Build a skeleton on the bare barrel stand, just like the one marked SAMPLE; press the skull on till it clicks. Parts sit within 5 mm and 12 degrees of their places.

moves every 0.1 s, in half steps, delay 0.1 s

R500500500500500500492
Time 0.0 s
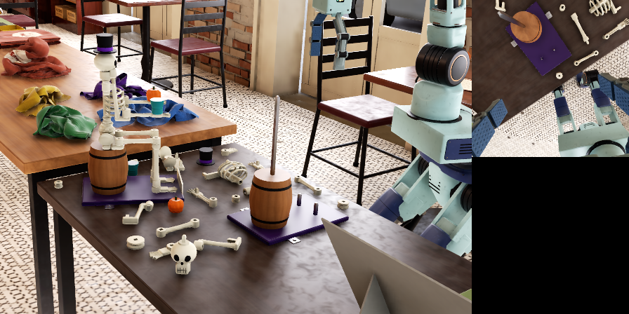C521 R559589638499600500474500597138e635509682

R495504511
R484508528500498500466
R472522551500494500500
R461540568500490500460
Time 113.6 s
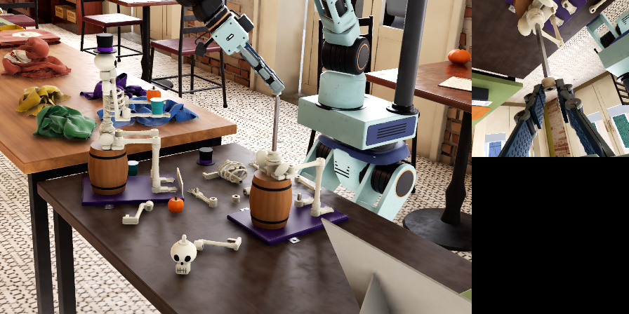C521 R528598617569572500501500600021e550526665

hold
hold
hold
R500504500
R500506500
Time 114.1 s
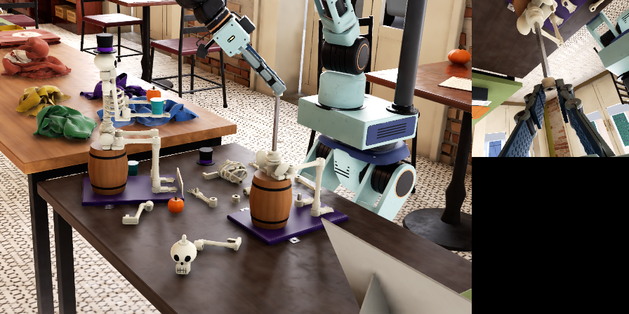C521 R528598617570572500501500600021e550526665

R500508500
R500508500
R500506500
R500506500
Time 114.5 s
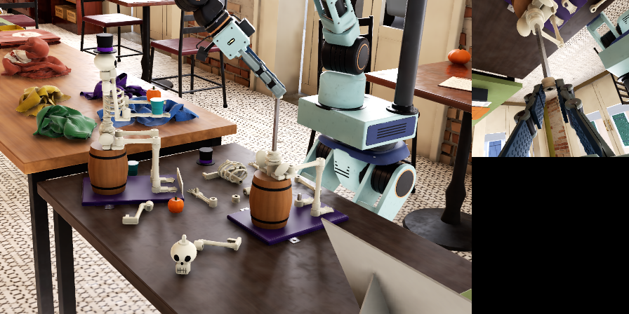C521 R528600617570572500501500600021e550526665

R500508500
R500510500
R500508500
R500508500
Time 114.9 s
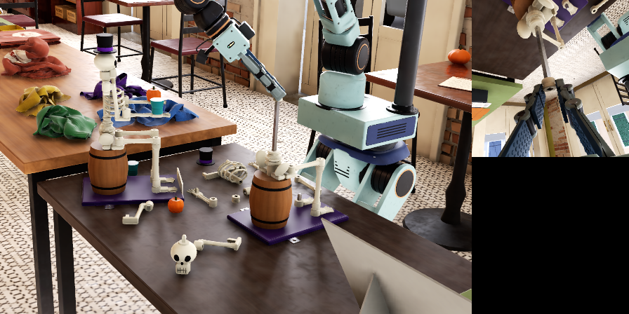C521 R528602617570572500501500600021e549527664

R500508500
R500506500
hold
hold
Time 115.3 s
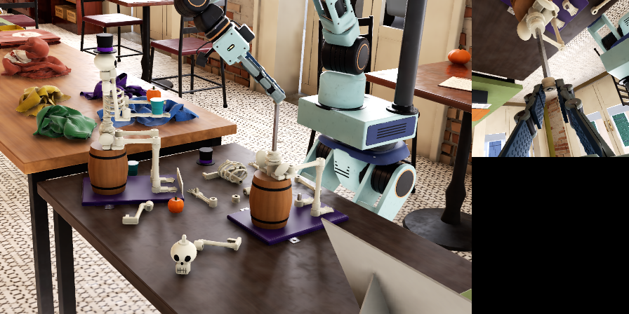C521 R528603617570572500501500600021e549527664

hold
R499516502
R499536502
R500552500
R500560500
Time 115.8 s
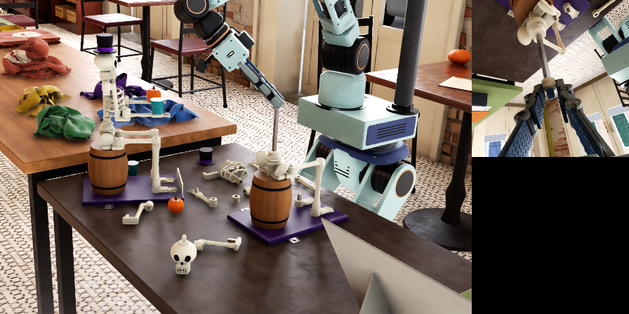C521 R528608617570571500501499600021e548528663

R498564499
R498564499
R500562500
R499556502
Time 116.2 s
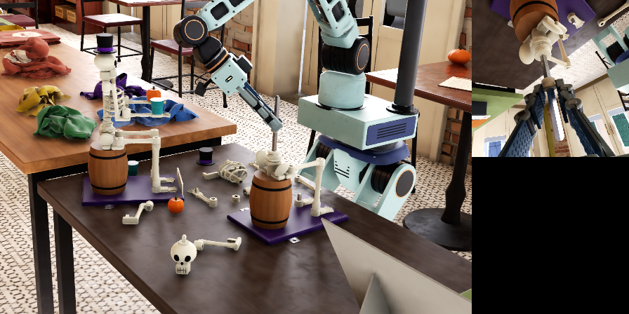C521 R528622617570571500501500600021e545532660

R499546502e496516482
R497534501
R499526502
R499518502
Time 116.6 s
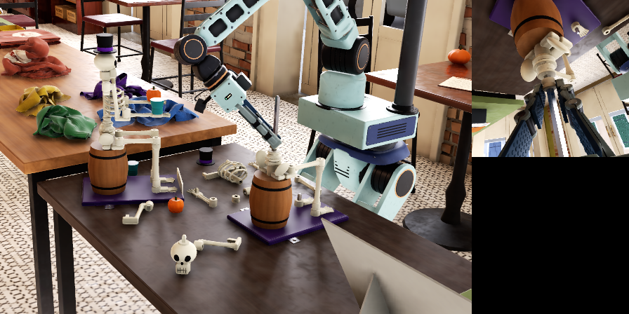C521 R528632617570571500501500600021e544536656

R499510502
hold
hold
R500500500500500500500
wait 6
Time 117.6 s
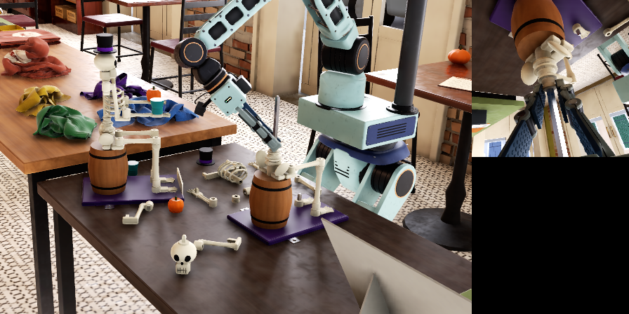C521 R528633617570571499501500600021e543536656

hold
R500500500500500500510
hold
hold
hold
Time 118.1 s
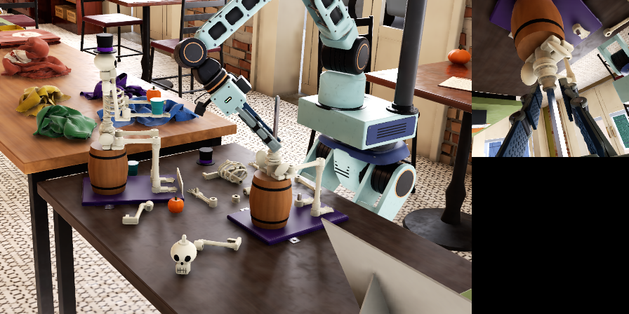C521 R528633617570571499501500600031e543536656

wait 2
R497490501
R496482500
R488478501502500501500
R483482503501498503503
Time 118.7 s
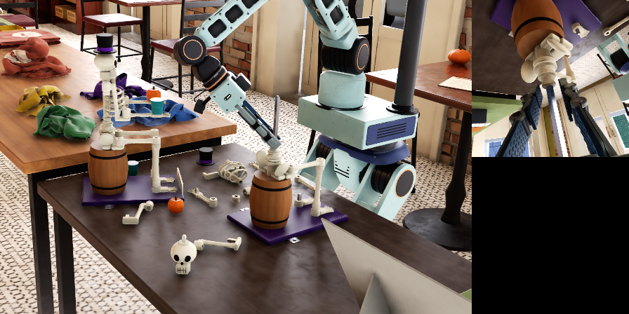C521 R527631617570571499501500600031e543536656

R471490503501492503503
R460498504500484504519
R435514505498472508500
R414528510498460513514
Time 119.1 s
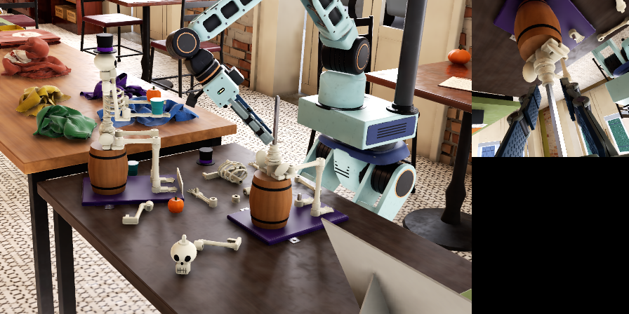C521 R521628618568573504495499600040e541538656

R404540512497448514500
R404544512494440517500
R407546511491436518500
R411544511488436519500
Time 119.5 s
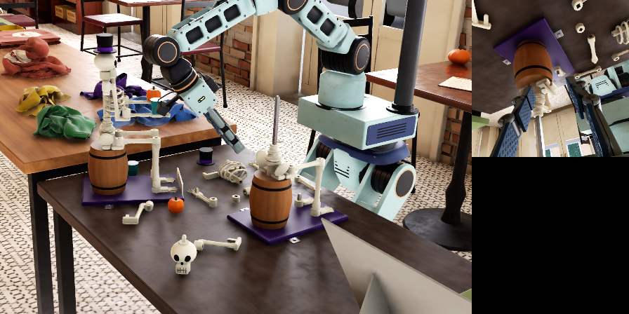C521 R501636620555580525459500591054e532552650

R414544510486434518500
R416544511486436515500
R414546510484436514500
R411550511482434513500
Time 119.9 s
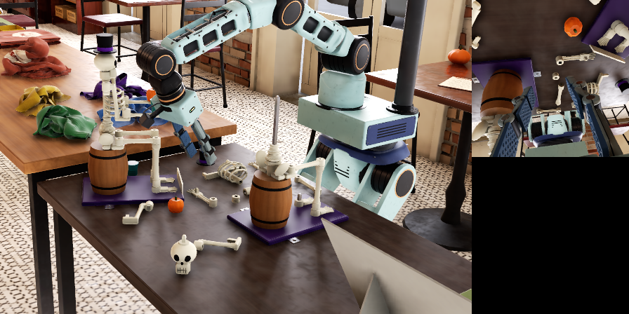C521 R483645622530588537422501562054e529559647

R409554512481434511500e494502504
R409560512482438509500
R414566514483446507500
R426566516485456503500
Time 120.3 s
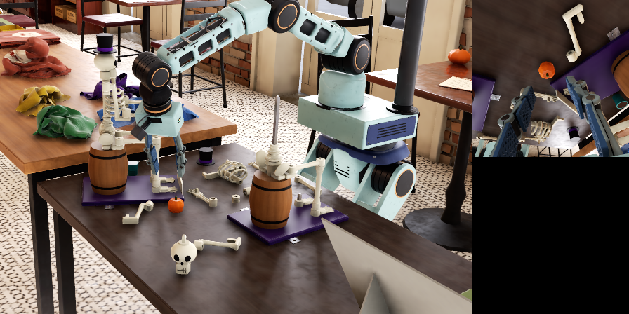C521 R463656625507594534402500519054e527561648

R448556514489472503500
R470544510495486502500
R488524505
R496510503
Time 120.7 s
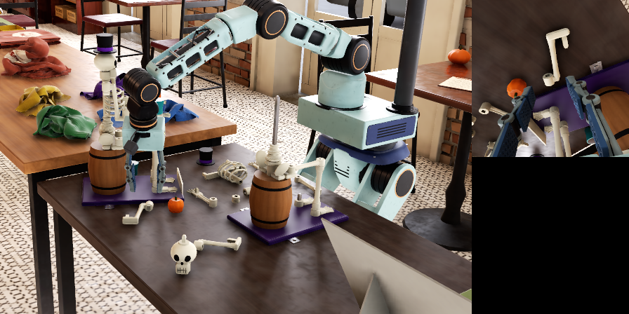C521 R452668627499596528400500497054e521566651

hold
hold
R500518504
R501538512
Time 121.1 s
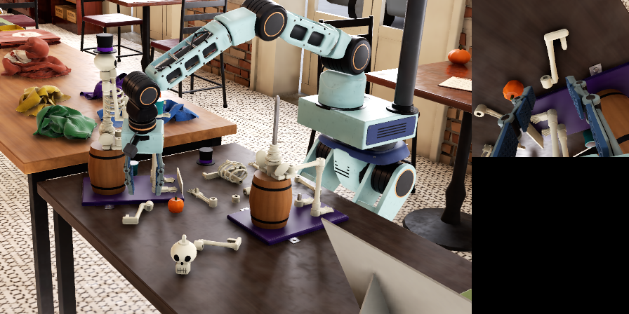C521 R451670628498596527400499496054e521566651

R501548516
R499544515
R501536512
R501526507
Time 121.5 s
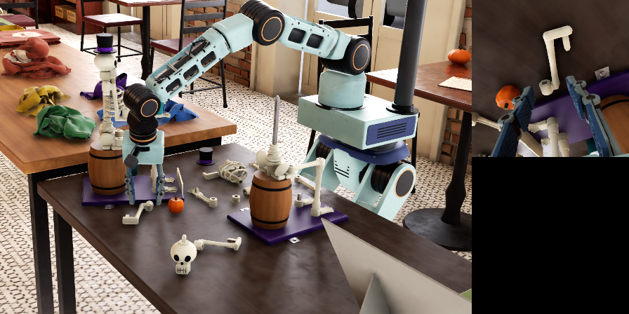C521 R451679631499596527400499496054e519570651

R500512504
R499504502
hold
R500500500500500500479
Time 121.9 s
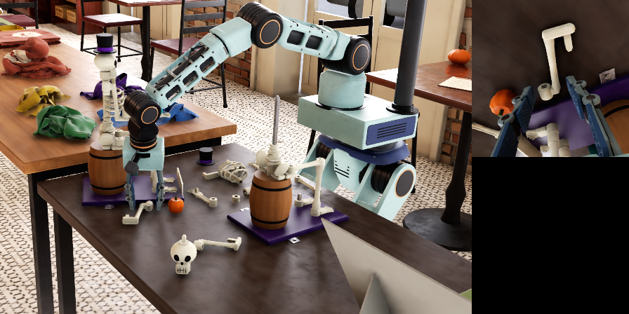C521 R451682632498596527400499496054e518571651

hold
hold
hold
hold
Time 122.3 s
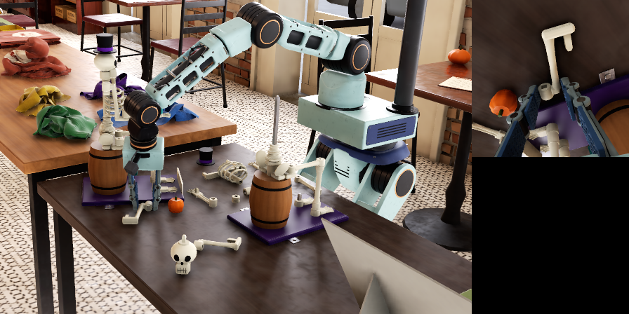C521 R451682632498596527400499496035e518571651

hold
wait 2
R504482493500502500500
R508464484
R517452475502506501500
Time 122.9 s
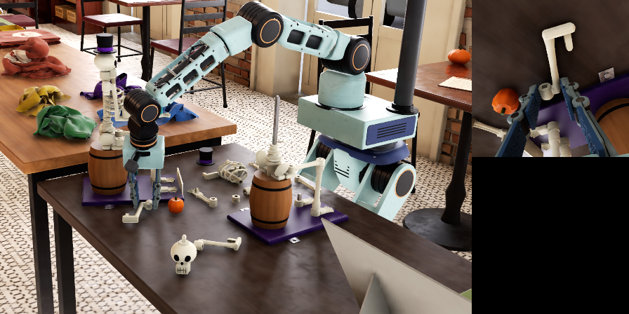C521 R452680631499596527400499497035e519570651

R530452473502512501500
R555462467500520500500
R580474467500528500500
R594492465502532501500
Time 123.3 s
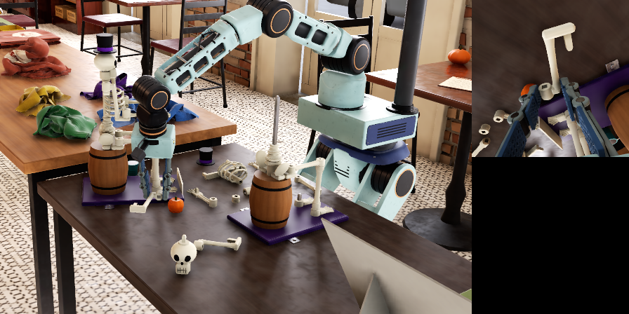C521 R461671624501596527400499509035e524564649

R592510469502532501500
R578526475502526501500
R557536482502518501500
R534538490
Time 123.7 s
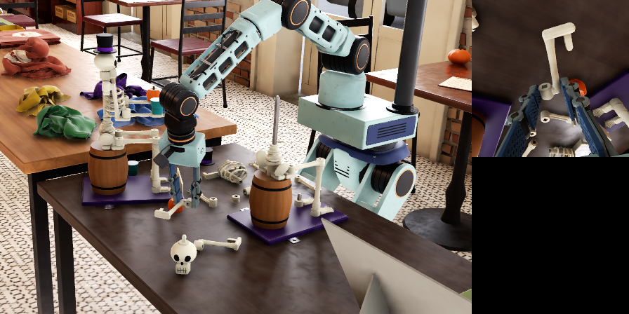C521 R479673618505596528404497529035e533558644

R515534497
R504518497
R500504500498502499500
hold
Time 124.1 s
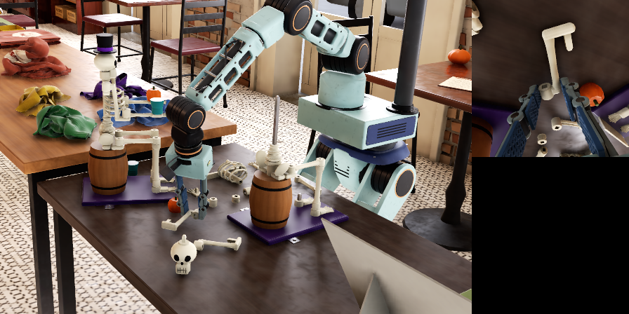C521 R482679617506596528405497531035e534561642

hold
R501502498
R500506500
R500510500
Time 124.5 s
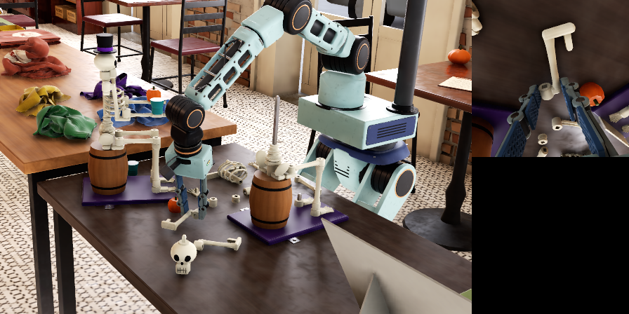C521 R482679617507596527405497532035e534561642

R498512499
R498510499
R500510500
R500510500
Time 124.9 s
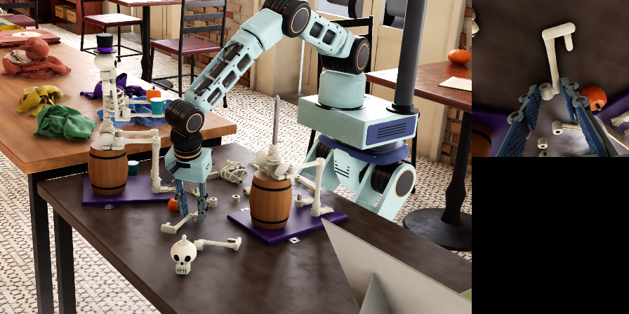C521 R482682617507596527405497532035e533562642

R500510500e504508493
R500500500
hold
hold
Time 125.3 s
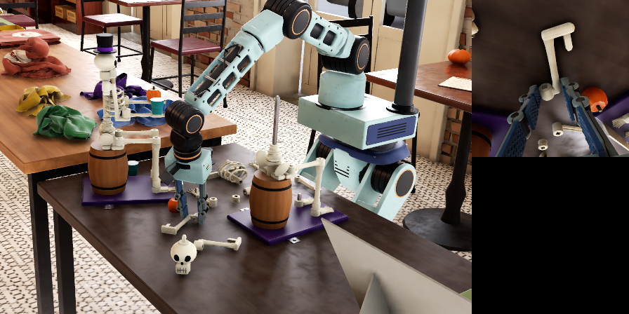C521 R482682617507596527405497532035e534563641

hold
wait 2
R500500500500500500517
hold
hold
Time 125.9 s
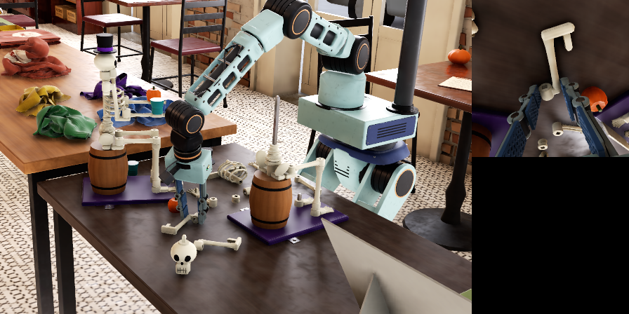C521 R482682617507596527405497532037e534563641

hold
hold
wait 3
R498478495
R497454487
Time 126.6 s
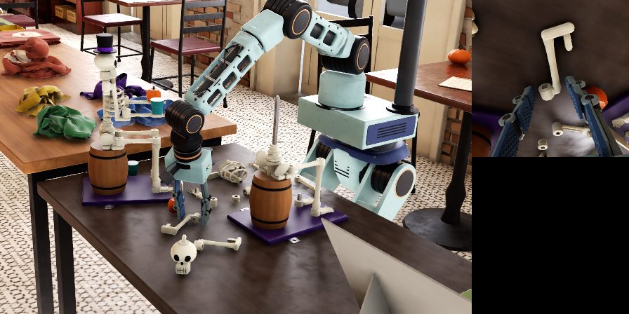C521 R482682617507596527405497532052e534563641

R496442482
R497448485
R497468492
hold
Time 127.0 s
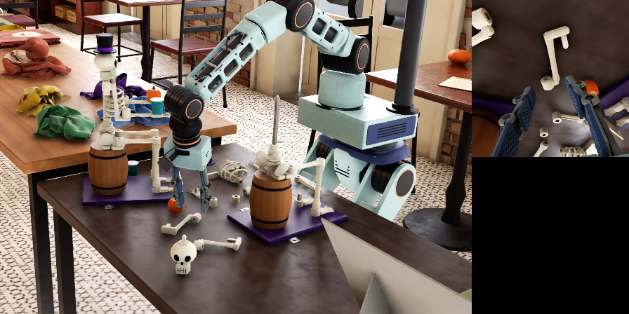C521 R482672614506596527405497532052e536558642

hold
hold
hold
B494497500
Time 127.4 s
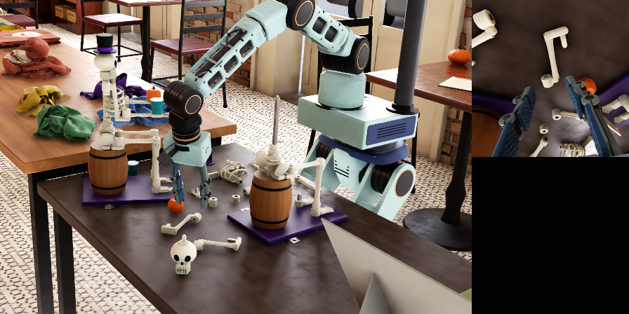C521 R481670614507596527405497532052e536558642

B482491500
B469484500
B459479500
B452475501
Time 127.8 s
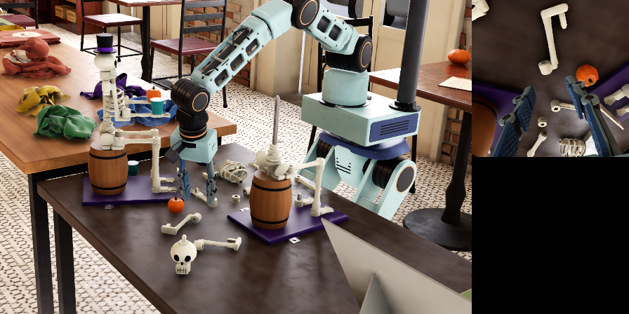C521 R486670623507596528405497532052e539558649

B448473501
B446473500
B448474500
B453476500
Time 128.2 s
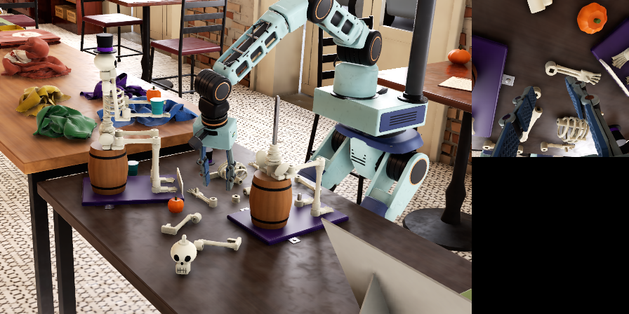C521 R498670646507596527405497532052e551558671

B460479501
B469484501
B481490500
hold
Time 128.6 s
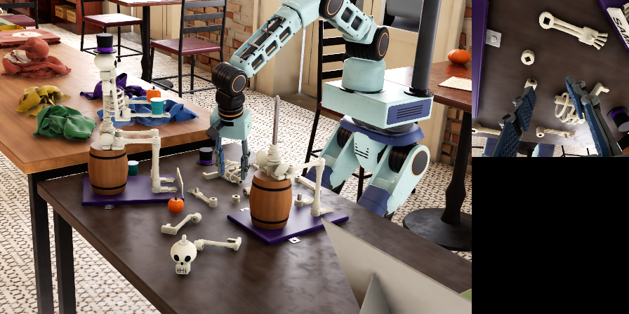C521 R507670662506596527405497532052e560558689

hold
hold
hold
hold
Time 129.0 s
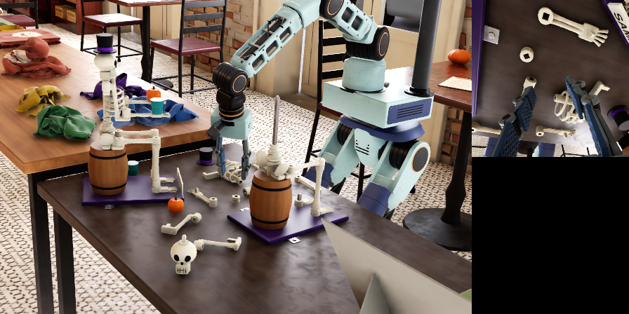C521 R507670662507596527405497532052e561558691

hold
R503486508503510499505
R504472518506520496518
R507468530510534494500
R509472540514548491521
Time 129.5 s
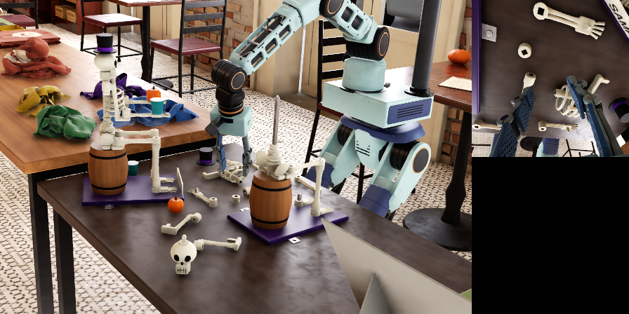C521 R507667664509595529408497539061e561557692

R511474544515556488500
R510476546514560485516
R510480546515564483500
R508482542512562481515
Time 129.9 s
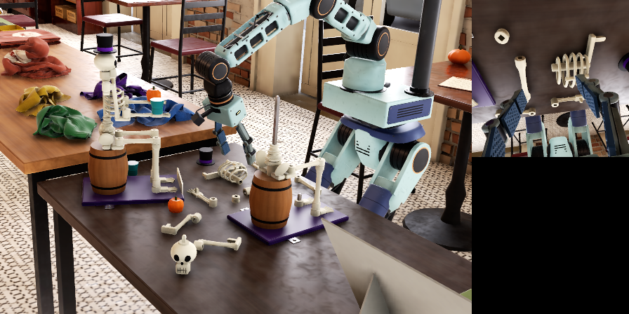C521 R509661674529591531430498572087e555559695

R507484539510562480500
R504484540508564480507
R501488538504562479500
R498490539502562479500
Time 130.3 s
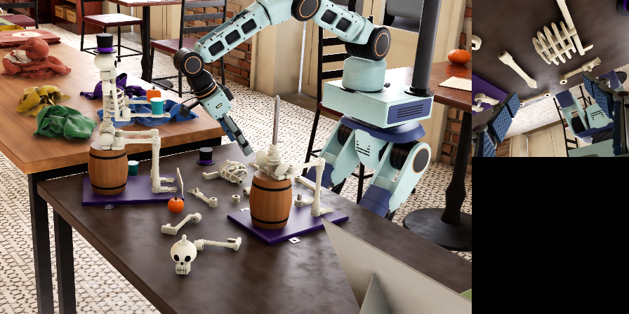C521 R511658683553583518471498596104e546561703

R493494539500564478500
R490496537498562479500e463502555
R484504537493562478500e465504559
R476510535492562480500
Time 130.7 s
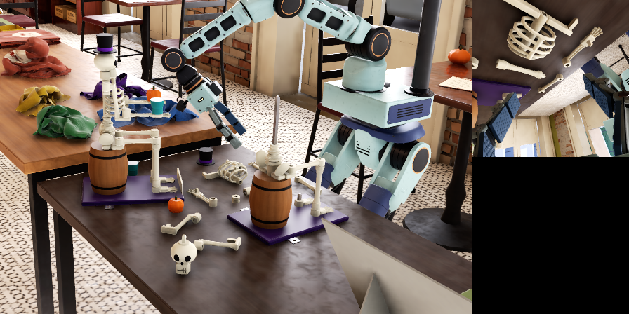C521 R510656691568573488518499598104e537562715

R469520529489562481500
R468530522489562483500
R471542512488560485500
R477546502488552489500
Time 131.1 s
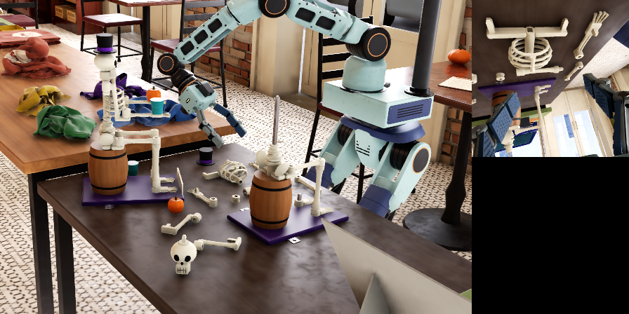C521 R504660697563561452561500580104e529564728

R489546490490536493500
R502540483495520497500
R505524487
R502508496500502500500
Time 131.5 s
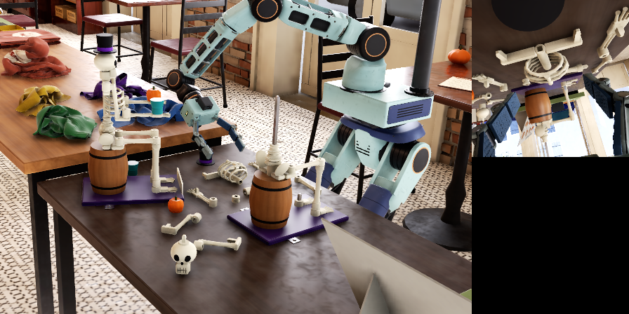C521 R501670696551553432580500559104e526569735

hold
hold
hold
hold
R507516490502500501500
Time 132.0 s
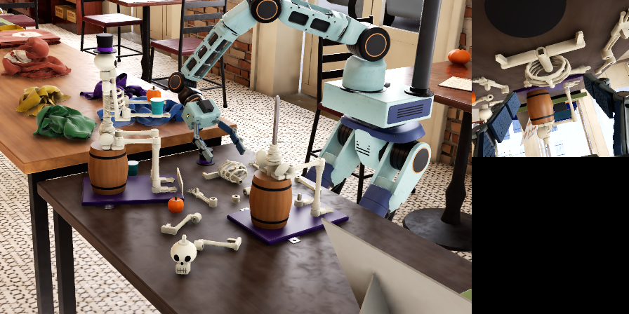C521 R501671695550553431581500559104e525569735

R514534480
R519540476e500520478
R519538476
R514530480502502501500
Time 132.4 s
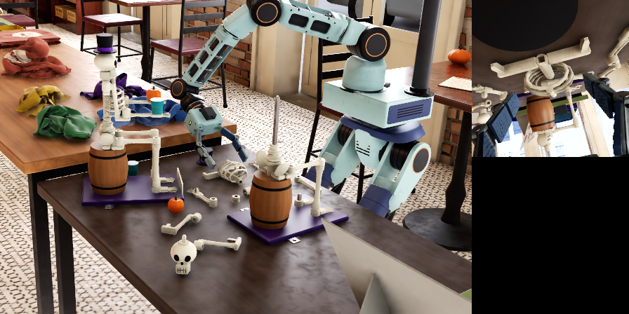C521 R504676692550553431581500559104e525572732

R509520487
R505510494
hold
hold
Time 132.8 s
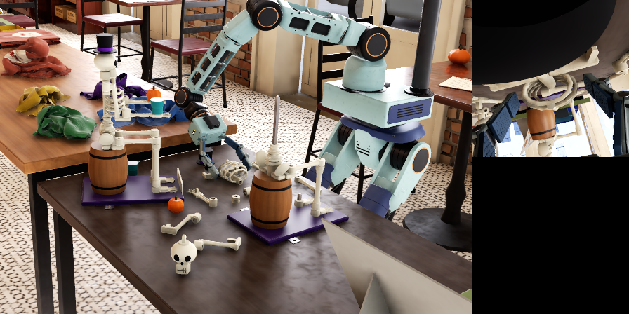C521 R506681689549554431581500558104e525574730

R500500500499500502475
hold
R500500500500500500500
hold
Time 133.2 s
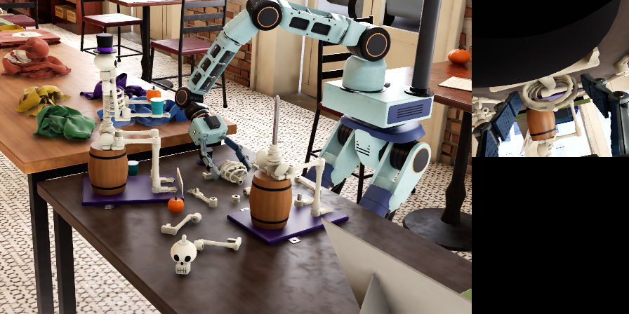C521 R506681689549554431581501558092e525574730

hold
hold
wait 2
R500478500
R501454498502496501500
